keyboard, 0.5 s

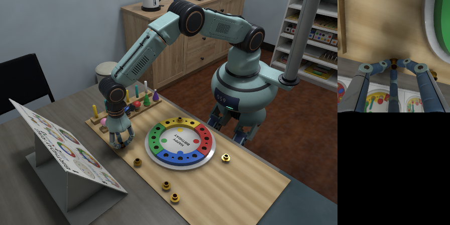R -191 704 681, 0 100 0, 51 0 -86, 17, tips 0 -16 147, 14 8 147, -14 8 147. Base. Camera 744, 0 63 78, 100 0 0

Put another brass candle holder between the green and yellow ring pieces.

> d4 r13 w3 x16 thumb 0 7 -4 index -8 -4 -5 middle 7 -4 -5
